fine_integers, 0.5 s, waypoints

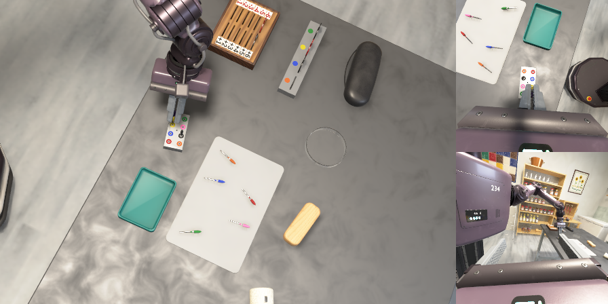R 364 -50 279, -49 87 -7, 83 49 27, 110. L 359 600 55, 32 -24 -92, -60 -80 0, 4. Camera 838 281 1388, -25 27 -93, 45 89 13
36392,-4960,27916,-6639,-16083,-9955,11000,35945,59972,5509,28087,-9320,5764,418

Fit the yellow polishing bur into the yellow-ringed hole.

36378,-4979,27918,-6629,-16086,-9968,11000,35923,59952,4497,28089,-9325,5765,0
